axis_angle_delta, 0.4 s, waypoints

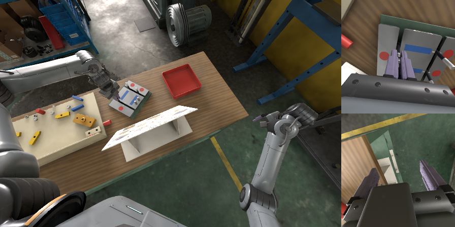R 542 -360 126, 0 0 -100, -74 -67 0, 94. L 439 462 82, 0 0 -100, 99 -14 0, 8. Base. Camera 212 20 777, 34 13 -93, 37 -93 0

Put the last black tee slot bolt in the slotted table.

right position: 0.0 0.0 0.0
left position: -0.4 -3.3 0.0; rotation: -0.89 0.45 0.07 0.2; gripper: 0.0
base: 0.0 0.0 0.0
